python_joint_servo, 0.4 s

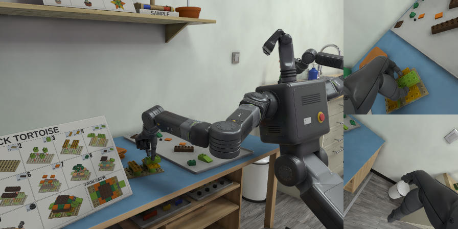R joints 68 124 -26 132 112 -67 24, 319 -387 1004, 0 0 -100, 100 0 0, 96, tips 15 -12 123, 21 106 124, 4 106 125, -13 107 122, -28 104 102. L joints 119 119 -102 108 99 -61 -22, 330 551 804, 0 -5 -100, -99 17 -1, 22, tips 15 -20 124, 15 -69 125, 7 -44 64, -10 -43 56, -22 -42 51. Torso joints 151. Base. Camera -658 1149 1254, 79 -57 -23, -58 -81 0
right.servo_j([1.186, 2.157, -0.460, 2.304, 1.959, -1.161, 0.422])
right.gripper.move(0.096)
right.move_thumb(0.015, -0.012, 0.123)
right.move_index(0.021, 0.106, 0.124)
right.move_middle(0.004, 0.106, 0.125)
right.move_ring(-0.013, 0.107, 0.122)
right.move_little(-0.028, 0.104, 0.102)
left.servo_j([2.073, 2.071, -1.779, 1.887, 1.732, -1.062, -0.389])
left.gripper.move(0.022)
left.move_thumb(0.015, -0.020, 0.124)
left.move_index(0.015, -0.069, 0.125)
left.move_middle(0.007, -0.044, 0.064)
left.move_ring(-0.010, -0.043, 0.056)
left.move_little(-0.022, -0.042, 0.051)
torso.move(0.151)
base.move(0.000, 0.000, 0.000)

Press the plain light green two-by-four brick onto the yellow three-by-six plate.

right.servo_j([1.183, 2.155, -0.464, 2.306, 1.954, -1.158, 0.424])
left.servo_j([2.082, 2.069, -1.744, 1.901, 1.712, -1.101, -0.365])
left.gripper.move(0.016)
left.move_thumb(0.015, -0.027, 0.124)
left.move_index(0.015, -0.065, 0.125)
left.move_middle(0.006, -0.043, 0.074)
left.move_ring(-0.010, -0.040, 0.066)
left.move_little(-0.022, -0.039, 0.060)
